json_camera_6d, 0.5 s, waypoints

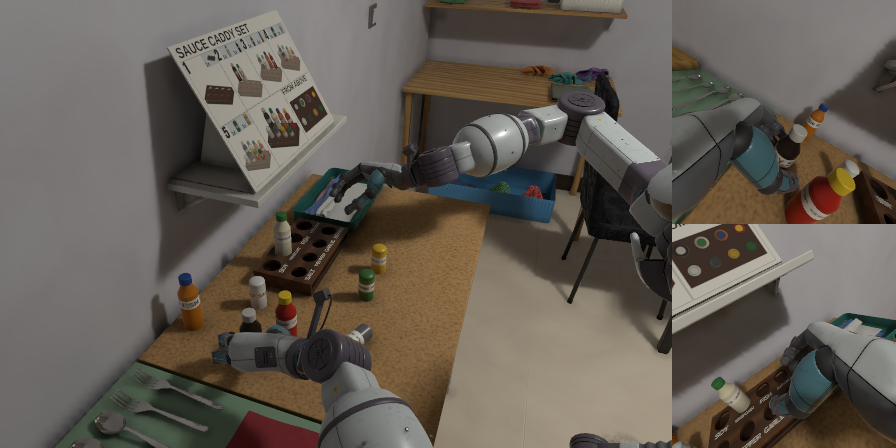R 20 -61 1273, -75 66 2, -41 -49 76, 58, tips 21 18 153, 30 97 155, 6 97 155. L -160 218 954, -21 6 98, 97 -14 21, 61, tips 21 -17 153, 30 -99 155, 6 -99 155. Base. Camera 768, 0 -85 -53
{"right": {"position": [0.020, -0.061, 1.273], "rotation": [-0.513, -0.567, -0.644, -0.414, -0.494, 0.765], "gripper": 0.058, "thumb": [0.021, 0.018, 0.153], "index": [0.030, 0.097, 0.155], "middle": [0.006, 0.097, 0.155]}, "left": {"position": [-0.160, 0.218, 0.954], "rotation": [-0.148, -0.989, 0.030, 0.967, -0.138, 0.215], "gripper": 0.061, "thumb": [0.021, -0.017, 0.153], "index": [0.030, -0.099, 0.155], "middle": [0.006, -0.099, 0.155]}, "base": [0.000, 0.000, 0.000]}

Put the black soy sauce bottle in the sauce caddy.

{"right": {"position": [0.020, -0.061, 1.273], "rotation": [-0.513, -0.567, -0.644, -0.414, -0.494, 0.764], "gripper": 0.059, "thumb": [0.021, 0.018, 0.153], "index": [0.030, 0.097, 0.155], "middle": [0.006, 0.097, 0.154]}, "left": {"position": [-0.160, 0.218, 0.954], "rotation": [-0.148, -0.989, 0.029, 0.967, -0.138, 0.216], "gripper": 0.048, "thumb": [0.021, -0.024, 0.153], "index": [0.030, -0.091, 0.155], "middle": [0.006, -0.091, 0.155]}, "base": [0.000, 0.000, 0.000]}
